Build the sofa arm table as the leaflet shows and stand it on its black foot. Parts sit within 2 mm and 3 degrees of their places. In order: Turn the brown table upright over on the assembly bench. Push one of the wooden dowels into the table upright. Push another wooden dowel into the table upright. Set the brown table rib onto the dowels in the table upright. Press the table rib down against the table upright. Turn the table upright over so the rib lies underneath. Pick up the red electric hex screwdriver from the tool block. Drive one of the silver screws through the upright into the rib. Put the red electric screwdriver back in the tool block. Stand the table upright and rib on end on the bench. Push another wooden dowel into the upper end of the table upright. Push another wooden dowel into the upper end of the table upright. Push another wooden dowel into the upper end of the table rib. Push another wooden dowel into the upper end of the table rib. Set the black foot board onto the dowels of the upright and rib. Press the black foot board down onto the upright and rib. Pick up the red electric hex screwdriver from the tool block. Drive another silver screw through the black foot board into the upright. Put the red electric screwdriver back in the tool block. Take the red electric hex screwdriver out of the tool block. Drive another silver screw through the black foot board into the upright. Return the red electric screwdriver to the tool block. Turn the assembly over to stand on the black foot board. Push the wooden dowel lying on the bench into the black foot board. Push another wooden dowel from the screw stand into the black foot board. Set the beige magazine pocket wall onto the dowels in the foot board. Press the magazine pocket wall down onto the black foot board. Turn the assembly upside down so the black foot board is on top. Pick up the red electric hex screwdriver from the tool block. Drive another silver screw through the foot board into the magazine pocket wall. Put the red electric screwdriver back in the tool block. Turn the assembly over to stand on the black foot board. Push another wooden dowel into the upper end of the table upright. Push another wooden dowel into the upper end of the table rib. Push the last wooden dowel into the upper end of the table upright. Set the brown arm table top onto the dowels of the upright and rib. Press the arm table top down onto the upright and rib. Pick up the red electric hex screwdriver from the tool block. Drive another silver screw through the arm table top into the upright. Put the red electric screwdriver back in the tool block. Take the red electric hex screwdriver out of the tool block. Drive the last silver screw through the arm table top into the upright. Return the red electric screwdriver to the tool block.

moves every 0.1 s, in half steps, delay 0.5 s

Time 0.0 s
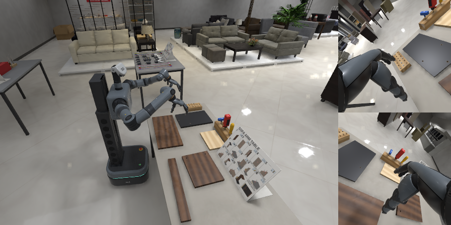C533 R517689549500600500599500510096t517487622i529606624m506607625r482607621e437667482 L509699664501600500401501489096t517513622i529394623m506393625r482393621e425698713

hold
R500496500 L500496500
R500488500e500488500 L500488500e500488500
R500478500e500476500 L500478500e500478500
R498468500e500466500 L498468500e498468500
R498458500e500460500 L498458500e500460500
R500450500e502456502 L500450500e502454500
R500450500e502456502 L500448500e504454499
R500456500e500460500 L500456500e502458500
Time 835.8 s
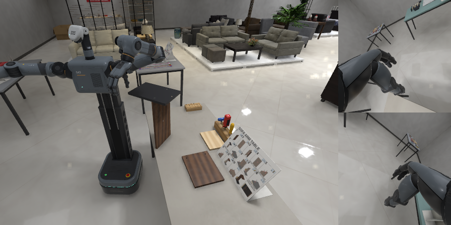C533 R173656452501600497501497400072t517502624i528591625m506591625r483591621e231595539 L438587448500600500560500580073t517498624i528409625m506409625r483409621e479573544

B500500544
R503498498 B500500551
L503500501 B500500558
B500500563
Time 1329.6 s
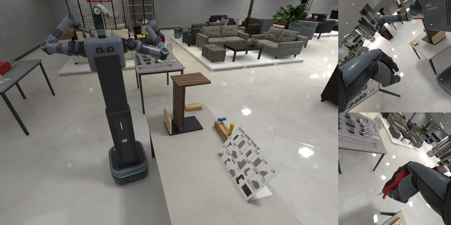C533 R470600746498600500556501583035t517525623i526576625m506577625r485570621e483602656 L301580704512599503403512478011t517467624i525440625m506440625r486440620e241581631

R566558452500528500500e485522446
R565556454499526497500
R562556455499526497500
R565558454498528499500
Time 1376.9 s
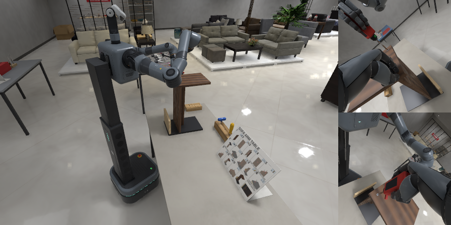C533 R519600569500600499436501577035t508525622i526574624m506580625r485571621e504588480 L508635616503599488478513597003t517461622i524443624m506442624r486439620e420602667

R504490501
R502490500
R502488500t511544478m500481495 L500514500
R502480500e502484498 L500508500
R502472500 L500504500
R502470500 L500500500
R500468502 L500488500
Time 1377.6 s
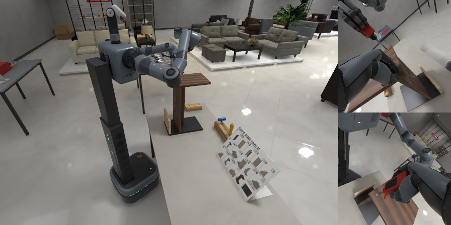C533 R519599569500600499436501577035t510525622i526575624m506579625r485570621e504588480 L508635616503599488478513597003t517461622i524443624m506442624r486439620e420602667

R498470502 L500474500
R498478500 L498462502t500503500i500499500e505478505
Rt511544479i498472491 L498458502t500502500e505474507
L498468500
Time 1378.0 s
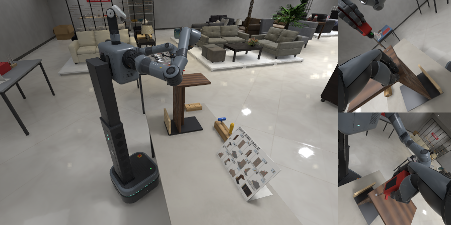C533 R519594569501600499437501577035t509526622i526575624m506580625r485570621e505584481 L508635616503599488478512597004t517462623i525442624m506441624r486439620e420602667

hold
L500498500
hold
hold
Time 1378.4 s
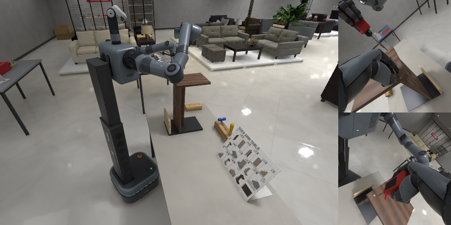C533 R519589569501600499437501577035t509526622i526575624m506580625r485570621e506582482 L508628616503599488478512597009t517466623i525440624m506440625r486439620e421598668

hold
hold
R494498499
R494498499
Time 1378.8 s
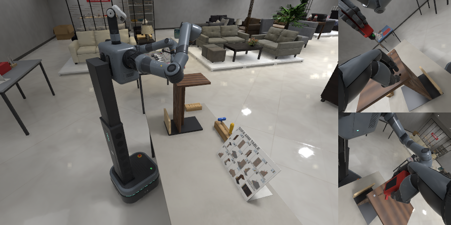C533 R519589569501600499437501577035t509526622i526574624m506580625r485571621e506582482 L508626616502599488478512597010t517466623i525440624m506440625r486439620e421598668

hold
hold
R534492484500514500500 L487484514
R570488467500530500500t511543479 L476468526
R582486459500534500500 L474464529
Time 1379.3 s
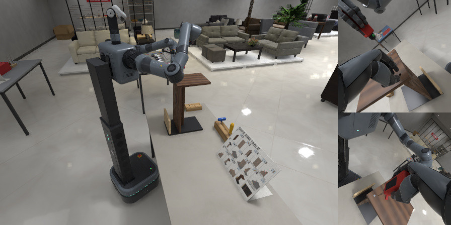C533 R519589569501600499437501577035t508526622i526574624m506580625r485571621e506582482 L508626616503599488478512597010t517466623i525440624m506440625r486439620e421598668

R582486459500534500500 L474464529
R582488459500536498500e492490490 L473466531
R583488462500536498500e492484488 L471466531
R580492465500536498500 L469466531
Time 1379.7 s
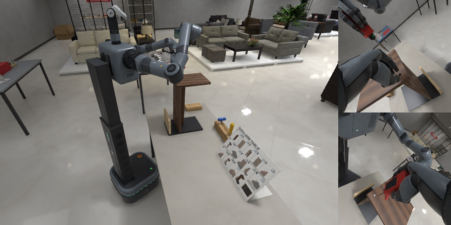C533 R522589568500600499440501580035t508526622i526574624m506580625r485571621e506582481 L507624617503599488478512597010t517466623i525440624m506440625r486439620e420597669

R576498466498536498500 L467468532
R571510470498536498500 L465470532
R568520475500534498500 L461472533
R563532480500534498500 L459472532
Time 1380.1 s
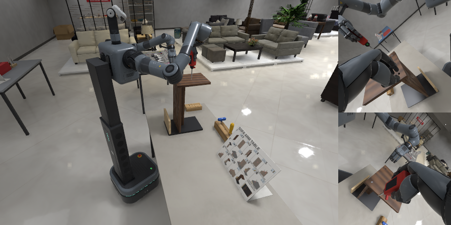C533 R542586558500600499466501594035t507526622i526574624m506580625r485571621e504580478 L500615625503599488478512597010t517466623i525440624m506440625r486439620e413594674

R560542484500536498500 L457474532
R558546487500536498500 L457476532
R558550487498536498500e495504495 L456474534
R558548487498536498500e496502497 L459474532
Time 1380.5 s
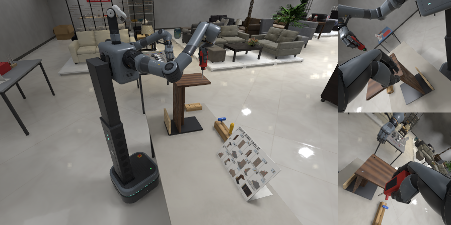C533 R557587552500600499490501599035t507526622i526574624m506580625r485571621e503579478 L494609631503599488478512597010t517466623i525440624m506440625r486439620e409593677

R558548487500536498500e500502500 L459474532
R557548489500536498500 L457474530e463486511
R558548487500536498500 L460478529
R557546489500536498500 L476484520
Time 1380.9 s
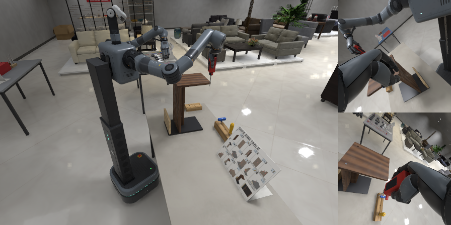C533 R571596549500600499516500599035t507526622i526574624m506580625r485571621e503581478 L485603638503599488478512597010t517466623i525440624m506440625r486439620e400591680

R553548492500534498500
R552546496501536496500
R551544502501536496500
R545540511500536498500
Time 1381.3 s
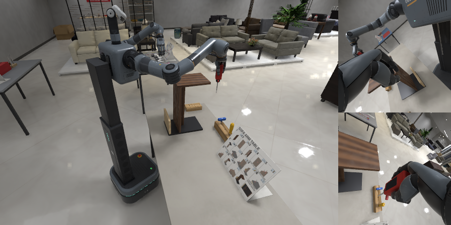C533 R586608545500600499546501589035t507526622i526574624m506580625r485571621e503582478 L474597646503599488478512597010t517466623i525440624m506440625r486439620e390588683

R537536518500536498500
R532534523498536498500
R529532528498534498500
R526530532500534498500
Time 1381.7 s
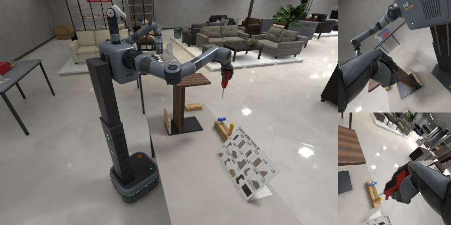C533 R598619544501600499568500574035t507526622i526574624m506580625r485571621e506585482 L473596647503599488478512597010t517466623i525440624m506440625r486439620e390588683

R526530534500536498500
R528530534500536498500
R527530536500536498500
R525530538498536498500
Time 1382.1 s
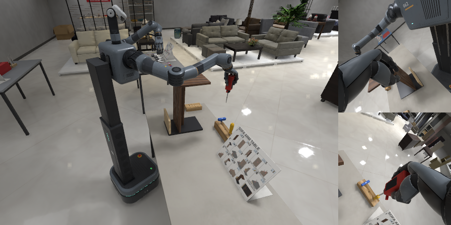C533 R605627547500600498583501555035t507526622i526574624m506580625r485571621e509589487 L473596647503599488478512597010t517466623i525440624m506440625r486439620e390588683

R523528535498534498500
R525528536501534496500
R524526533501534496500
R512514523498520498500
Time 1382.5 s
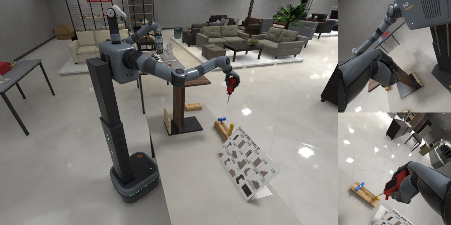C533 R612634553500600499595500531035t507526622i526574624m506580625r485571621e513595496 L473596647503599488478512597010t517466623i525440624m506440625r486439620e390588683

hold
R498496502t513543480m500480494
hold
hold
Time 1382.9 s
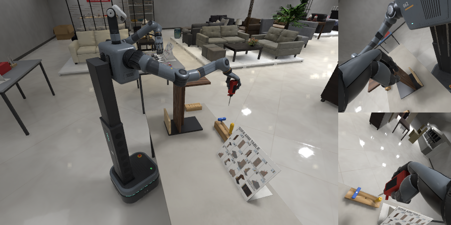C533 R619643561501600499600499502035t507526622i526574624m506580625r485571621e518601513 L473596647503599488478512597010t517466623i525440624m506440625r486439620e390588683

hold
R500496502
R502494502
R500494500500502500500
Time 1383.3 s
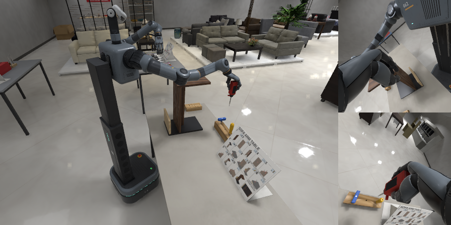C533 R620644563501600498600499496035t507526622i526574624m506580625r485571621e518601515 L473596647503599488478512597010t517466623i525440624m506440625r486439620e390588683

hold
hold
hold
R498498502 L498502500
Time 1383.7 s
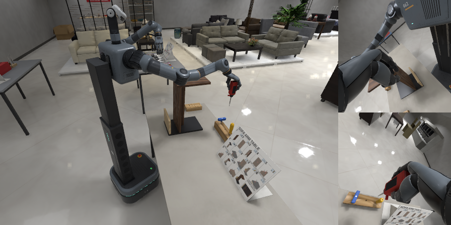C533 R620644563501600498600499496035t508526622i526574624m506580625r485571621e518601515 L473596647503599488478512597010t517466623i525440624m506440625r486439620e390588683

R498506502e500510498 L498510502e500510500
R498518500e500522498 L498522502e500522500
R500530500e500532500 L498532500e500532500
R500538500e500538500 L498540500e500540500
R498548500e500544500 L498550500e498546500
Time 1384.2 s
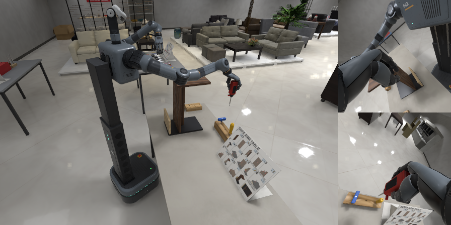C533 R620644563501600498600499495035t508526622i526574624m506580625r485571621e518601516 L473596647503599488478512597010t517466623i525440624m506440625r486439620e390588683

R498550500e498546502 L498552500e498546500
R498540500e500540502 L498542500e500540500
R498530500e500536500 L498534500e502536500
R498530500e500536498 L498534500e500536500
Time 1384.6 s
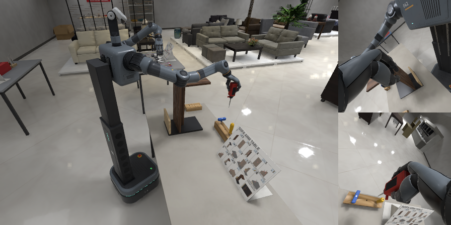C533 R620649563501600498600499495035t508526622i526574624m506580625r485571621e518608516 L473602647503599488478512597010t517466623i525440624m506440625r486439620e389594683

R498536500e500538500 L498538500e500540500
R500536502e500536500 L498538500e500538500
R500534502e500536500 L498536500e500538500
R500534500e500538500 L498538502e500538500
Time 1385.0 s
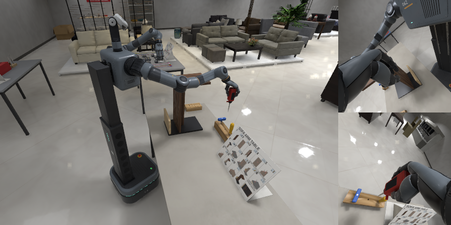C533 R620660563501600498600499495035t508526622i526574624m506580625r485571621e518617516 L473612647502599488478512597010t517466623i525440624m506440625r486439620e389604683

R498536500e500540500 L498540500e500540500
R498536500e500540498 L498540500e500540500
R498538500e500542498 L498542500e500542500
R498540500e500544500 L498542500e500544500
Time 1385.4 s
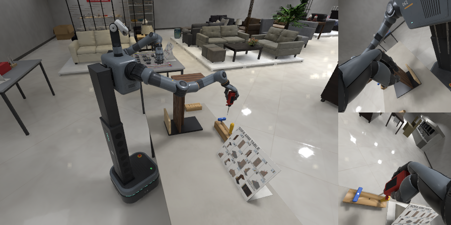C533 R620667563501600498600499495035t508526622i526574624m506580625r485571621e518623516 L473620647503599488478512597010t517466623i525440624m506440625r486439620e389610683

R498538502e500542500 L498538500e502542500
R498536500e500542500 L498540500e502542500
R498536500e500540500 L498540500e500540500
R498532500e500536500 L498534500e502538500
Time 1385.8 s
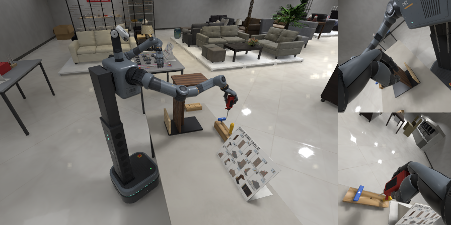C533 R620677563501600498600499495035t508526622i526574624m506580625r485571621e518635516 L473630647503599488478512597010t517466623i525440624m506440625r486439620e389621683

R500522500e502532498 L498524500e504532501
R500508500e502520500 L498512500
Re500506500
hold
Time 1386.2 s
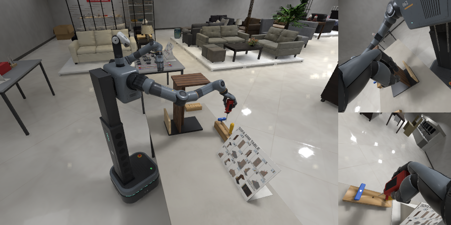C533 R620685563501600498600499495035t508526622i526574624m506580625r485571621e518642516 L473638647503599488478512597010t517466623i525440624m506440625r486439620e389629683

hold
hold
hold
R500516498500500498500
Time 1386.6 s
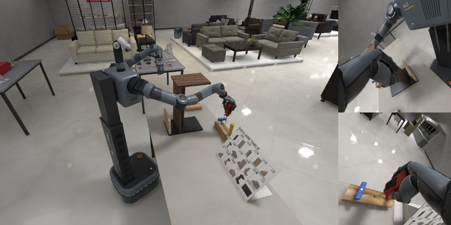C533 R620691564501600498600499495035t508526622i526574624m506580625r485571621e518649516 L473643647503599488478512597010t517466623i525440624m506440625r486439620e390635683

R498532498503500496500
R498538498503500496500
R499534496503500496500t514543480m500479493r500500501
R498528498
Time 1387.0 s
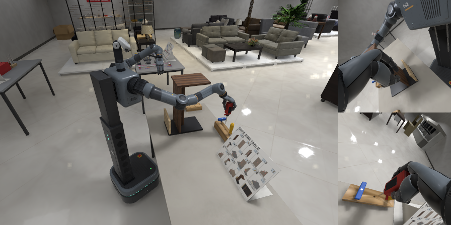C533 R620691563501600498600499495035t508526622i526574624m506580625r485571621e518648516 L472643647503599488478512597010t517466623i525440624m506440625r486439620e390635683

R498522500500500498500
R498518500
R500516500
hold
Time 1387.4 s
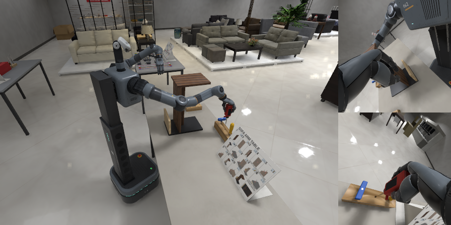C533 R620697563503600500600497495035t508526622i526574624m506580625r485571621e517651515 L472643647503599488478512597010t517466623i525440624m506440625r486439620e390635683

hold
R498496500
Rt510543480m500480494r500500499
hold
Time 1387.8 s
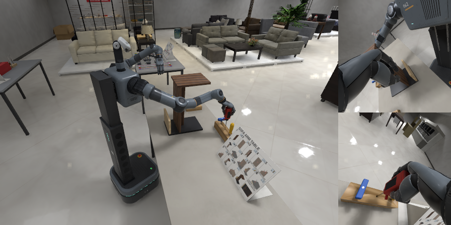C533 R620703563504600500600496496035t510525622i526574624m506579624r485571622e516654516 L472643647503599488478512597010t517466623i525440624m506440625r486439620e390635683

hold
R500500500
R500502500
R498504500
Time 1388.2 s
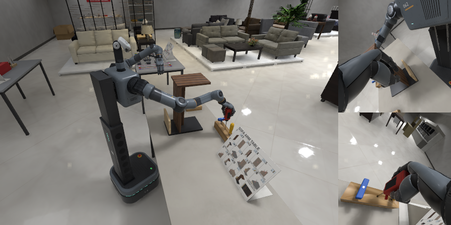C533 R620704563504600500600496496035t510525622i526574624m506579624r485571622e516654516 L473643647503599488478512597010t517466623i525440624m506440625r486439620e390635683

R498506500
R498506500
R500504500
R500504500
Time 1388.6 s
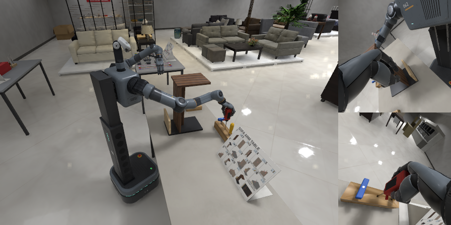C533 R620705563504600500600496495035t508526622i526574624m506579624r485571621e516654516 L472643647503599488478512597010t517466623i525440624m506440625r486439620e390635683

R498504502
R498506502
R498510500 L500500500
hold
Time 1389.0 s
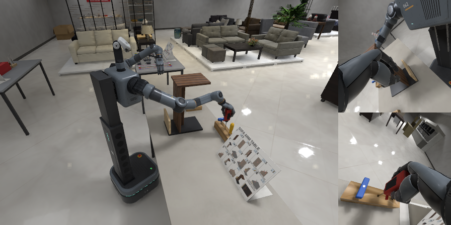C533 R620707563504600500600496495035t508526622i526574624m506579624r485571621e516655517 L472643647503599488478512597010t517466623i525440624m506440625r486439620e390635683

hold
hold
hold
hold
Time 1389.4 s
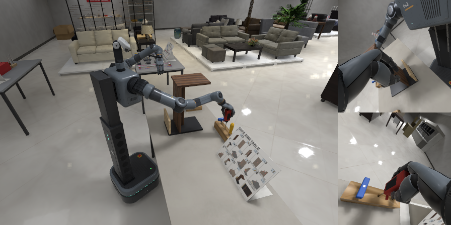C533 R620707563504600501600496495035t508526622i526574624m506579624r485571621e516655517 L472643647503599488478512597010t517466623i525440624m506440625r486439620e390635683

hold
hold
hold
hold
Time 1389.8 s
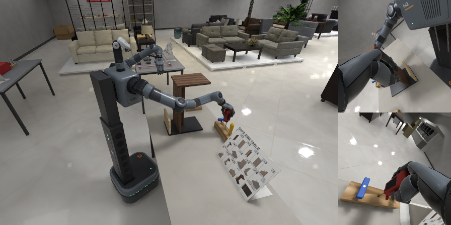C533 R620707563505600500600495496035t508526622i526574624m506580624r485571621e516655517 L472643647503599488478512597010t517466623i525440624m506440625r486439620e390635683

hold
hold
hold
hold
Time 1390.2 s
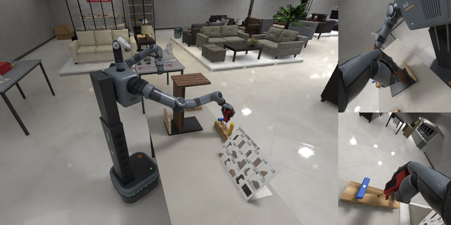C533 R620707563505600500600495496035t508526622i526574624m506580624r485571621e516655517 L472643647503599488478512597010t517466623i525440624m506440625r486439620e390635683

hold
hold
hold
hold
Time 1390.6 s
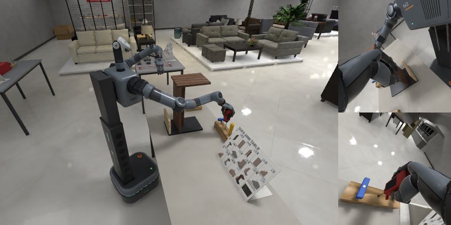C533 R620707563505600500600495496035t508526622i526574624m506580624r485571621e516655517 L472643647503599488478512597010t517466623i525440624m506440625r486439620e390635683

hold
hold
hold
hold
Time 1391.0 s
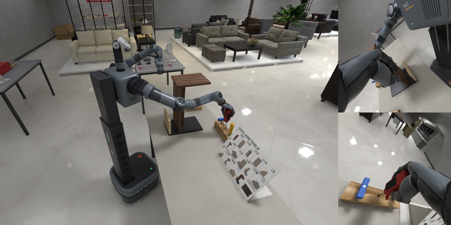C533 R620707563505600500600495496035t508526622i526574624m506580624r485571621e516655517 L472643647503599488478512597010t517466623i525440624m506440625r486439620e390635683

hold
hold
hold
hold
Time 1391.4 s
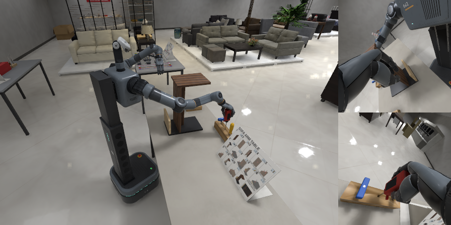C533 R620707563505600500600495496035t508526622i526574624m506580624r485571621e516655517 L472643647503599488478512597010t517466623i525440624m506440625r486439620e390635683

hold
hold
hold
hold
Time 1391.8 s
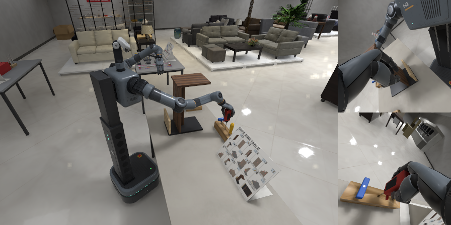C533 R620707563505600500600495496035t508526622i526574624m506580624r485571621e516655517 L472643647503599488478512597010t517466623i525440624m506440625r486439620e390635683

hold
hold
hold
hold
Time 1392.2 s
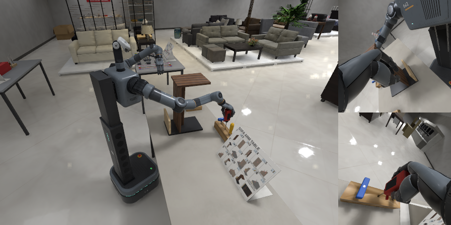C533 R620707563505600500600495496035t508526622i526574624m506580624r485571621e516655517 L472643647503599488478512597010t517466623i525440624m506440625r486439620e390635683

hold
Rt511543481
hold
hold
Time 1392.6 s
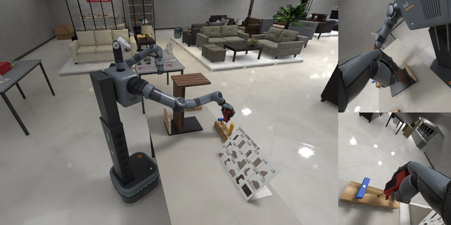C533 R620707563505600500600495496035t508526622i526574624m506580624r485571621e516655517 L472643647503599488478512597010t517466623i525440624m506440625r486439620e390635683

R498506498
R498502498
R500500498
R500496500 L500500500
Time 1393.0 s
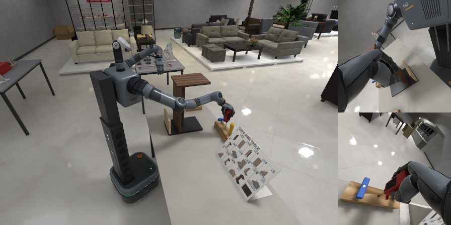C533 R620707563505600500600495496035t508526622i526574624m506580624r485571621e516655517 L472643647503599488478512597010t517466623i525440624m506440625r486439620e390635683

R498494500
R500492500
R500492500
hold
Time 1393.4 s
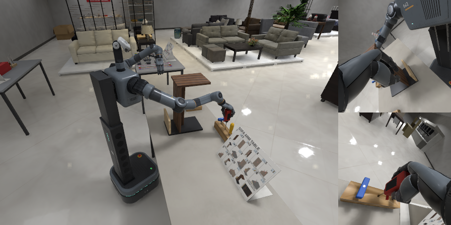C533 R620707563505600500600495496035t506525622i526573624m506579624r485571621e516655517 L472643647503599488478512597010t517466623i525440624m506440625r486439620e390635683

hold
hold
R500496502
hold
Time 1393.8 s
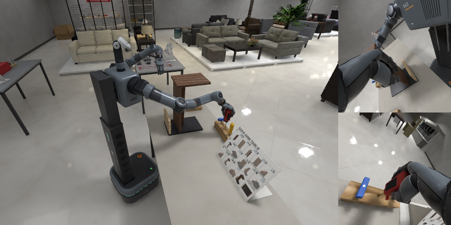C533 R620707563504600500600496495035t506525622i526573624m506579624r485571621e516655517 L473643647503599488478512597010t517466623i525440624m506440625r486439620e390635683

R500498502t514543480
R500498502
R500500502
hold
R498502500
R498502500
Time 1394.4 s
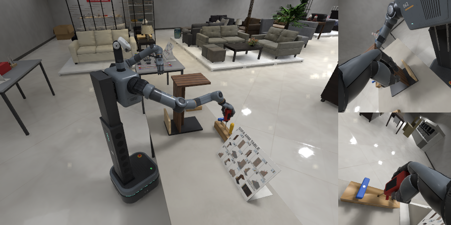C533 R620706563504600500600496495035t506525622i526573624m506579624r485571621e516655517 L473643647503599488478512597010t517466623i525440624m506440625r486439620e390635683

R498504500
R500506500
R500506498
hold
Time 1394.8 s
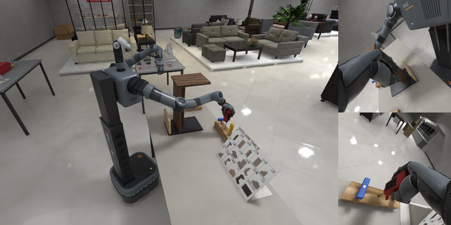C533 R621707563504600500600496496035t508525622i526574624m506579624r485571621e516655517 L473643647503599488478512597010t517466623i525440624m506440625r486439620e390635683

hold
hold
R500502498
R500498498
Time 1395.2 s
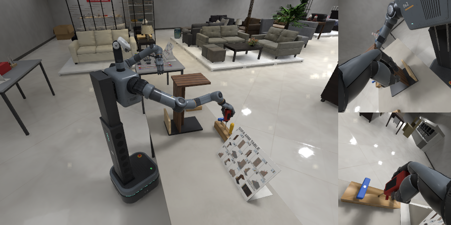C533 R620707564505600500600495496035t508525622i526573624m506579624r485571621e516655518 L472643647503599488478512597010t517466623i525440624m506440625r486439620e390635683

R500496500
R500492500
hold
hold
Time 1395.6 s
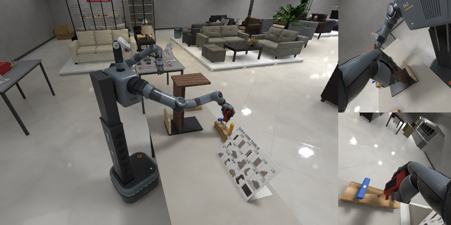C533 R620707564504600500600496496035t508525622i526573624m506579624r485571621e516655518 L472643647503599488478512597010t517466623i525440624m506440625r486439620e390635683

hold
hold
R498496502
hold
